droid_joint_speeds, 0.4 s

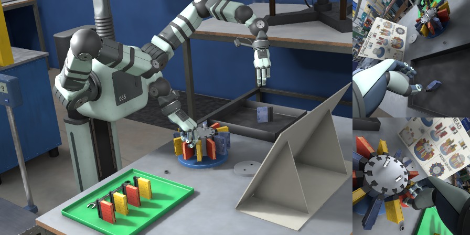R joints 138 20 50 123 50 3 5, 455 -86 84, -12 4 -99, 99 4 -12, 7, tips 13 31 105, 18 51 104, 3 50 103, -8 34 56. L joints 155 50 24 94 42 -43 -93, 490 329 169, -6 9 -99, -61 78 11, 26, tips 13 -20 105, 20 -59 106, 5 -59 106, -8 -34 55. Torso joints 597. Base. Camera 1416 -1276 784, -60 71 -37, 79 61 -9

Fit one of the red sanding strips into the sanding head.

[0.00, 0.00, 0.00, 0.00, 0.00, 0.00, 0.00, 0.89, -0.001, -0.035, 0.011, 0.002, 0.017, 0.004, -0.001, 0.017, 0.006, 0.000, 0.000, 0.000, -0.22, -0.21, 0.26, 0.11, -0.21, 0.01, 0.17, 0.67, 0.000, 0.000, 0.000, 0.000, 0.000, 0.000, 0.000, 0.000, 0.000, 0.000, 0.000, 0.000, 0.000, 0.000, 0.000, 0.000]
